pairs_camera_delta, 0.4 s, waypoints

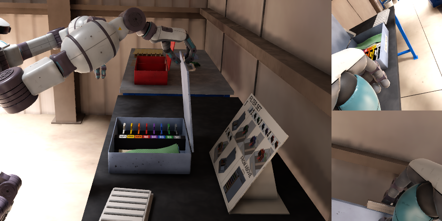R 62 -196 1409, 32 70 64, 94 -29 -16, 15, tips 22 40 153, 30 76 154, 6 75 154. L -341 -189 1876, -4 94 33, -36 -33 88, 69, tips 21 -13 153, 30 -103 154, 6 -103 154. Base. Camera 1535, 3 -94 -34

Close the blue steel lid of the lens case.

R: position x=-41 y=+7 z=+1 rotation rx=+1.2 ry=-1.0 rz=-3.5 grip=-1 thumb thumb_x=+0 thumb_y=+0 thumb_z=+0 index index_x=+0 index_y=+0 index_z=+0 middle middle_x=+0 middle_y=+0 middle_z=+0 | L: position x=+0 y=+0 z=+0 rotation rx=+0.1 ry=+0.0 rz=+0.0 grip=+1 thumb thumb_x=+0 thumb_y=+0 thumb_z=+0 index index_x=+0 index_y=+0 index_z=+0 middle middle_x=+0 middle_y=+0 middle_z=+0 | base forward=+1 left=+0 turn_left=+0.0
